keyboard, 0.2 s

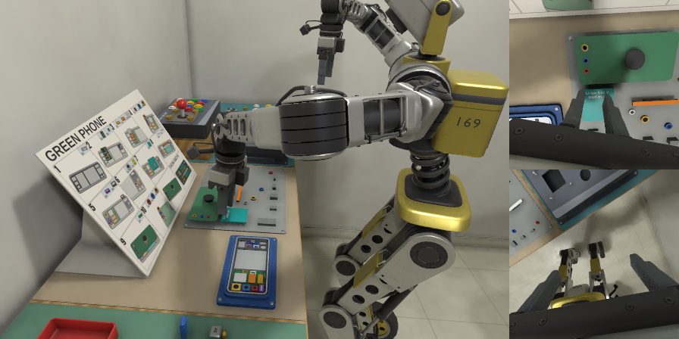R 227 224 1051, 0 100 0, 37 0 93, 110. L -62 455 662, -9 100 2, 35 1 94, 29. Base. Camera 496, 1 47 88, 100 -2 0

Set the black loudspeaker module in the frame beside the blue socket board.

L> a15 w44 e3 l1
